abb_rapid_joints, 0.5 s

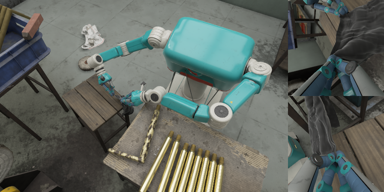R joints 12 49 34 111 97 -89 96, 443 -412 513, 34 68 -65, 18 -72 -67, 0, tips 0 -5 123, 6 0 128, 0 6 128, -5 0 127. L joints 113 10 -77 79 -121 34 -98, 493 -286 597, 21 -81 -55, -83 15 -54, 0, tips 0 2 124, 6 0 128, 0 -8 129, -7 0 127. Torso joints 35. Camera 936 76 1489, -49 -26 -83, -48 88 0
T_ROB_R: MoveAbsJ [11.9,49.0,33.9,111.0,97.4,-89.5,95.6], vmax, fine, tool0;
T_ROB_R: g_MoveTo 0.0;
T_ROB_R: Set_thumb [0.0,-4.8,122.9];
T_ROB_R: Set_index [6.5,0.0,127.9];
T_ROB_R: Set_middle [0.0,6.1,127.8];
T_ROB_R: Set_ring [-4.9,0.0,127.3];
T_ROB_L: MoveAbsJ [113.1,10.4,-77.4,79.4,-120.9,34.4,-97.9], vmax, fine, tool0;
T_ROB_L: g_MoveTo 0.0;
T_ROB_L: Set_thumb [0.0,2.4,124.4];
T_ROB_L: Set_index [5.9,0.0,127.7];
T_ROB_L: Set_middle [0.0,-8.3,128.5];
T_ROB_L: Set_ring [-6.8,0.0,126.7];
Set_torso [35.0];

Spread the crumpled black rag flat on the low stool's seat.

T_ROB_R: MoveAbsJ [16.7,50.7,28.2,106.0,95.3,-88.7,98.7], vmax, fine, tool0;
T_ROB_R: Set_thumb [0.0,25.8,96.2];
T_ROB_R: Set_index [-46.3,0.0,74.0];
T_ROB_R: Set_middle [0.0,-46.8,73.8];
T_ROB_R: Set_ring [46.1,0.0,74.0];
T_ROB_L: MoveAbsJ [112.9,8.5,-77.1,73.9,-122.0,33.2,-97.8], vmax, fine, tool0;
T_ROB_L: Set_thumb [0.0,-17.5,111.1];
T_ROB_L: Set_index [-27.9,0.0,106.1];
T_ROB_L: Set_middle [0.0,25.8,107.5];
T_ROB_L: Set_ring [22.3,0.0,106.3];
